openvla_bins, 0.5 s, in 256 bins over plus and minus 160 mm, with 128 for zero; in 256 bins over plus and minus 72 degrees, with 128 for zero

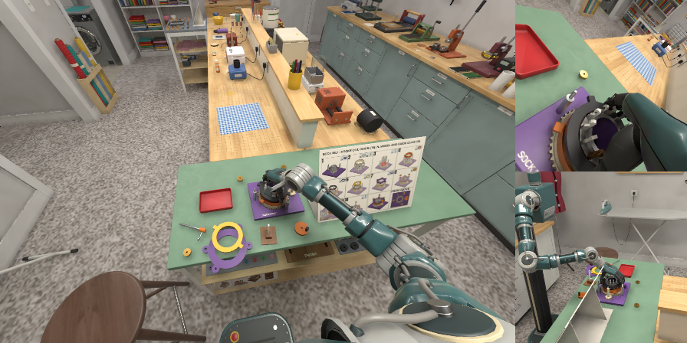R 65 76 792, -1 63 78, -48 -69 54, 96, tips 16 -14 121, 21 111 121, 4 110 124, -13 106 122, -28 103 103. Base. Head -10 50. Camera 730, 0 -64 -77

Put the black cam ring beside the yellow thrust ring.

129 119 117 129 127 127 250 127 128 128 128 128 128 128 128 128 128 128 128 128 128 128 128 128 128 128 128
